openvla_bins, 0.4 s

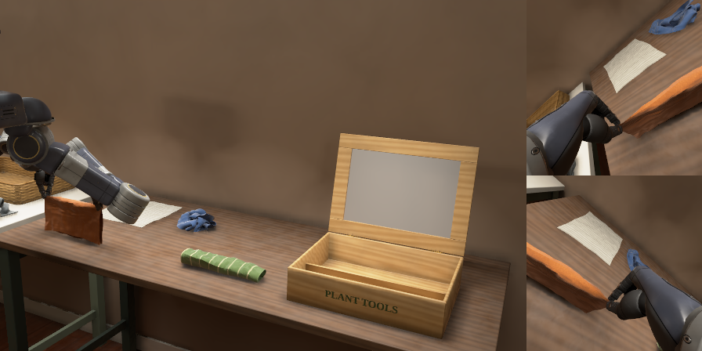R -547 101 1835, -2 97 25, 46 -21 86, 0, tips 15 38 125, 17 50 125, 6 45 63, -10 43 56, -22 42 51. L -774 66 1947, -2 97 25, -46 21 -86, 0, tips 15 -38 125, 16 -52 126, 6 -45 63, -10 -42 56, -22 -42 51. Base. Camera 1538, 2 -97 -25

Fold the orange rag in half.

136 139 148 115 126 134 0 128 128 128 128 128 128 128 128 128 128 128 128 128 128 128 136 139 147 114 126 135 0 128 128 128 128 128 128 128 128 128 128 128 128 128 128 128 128 128 128
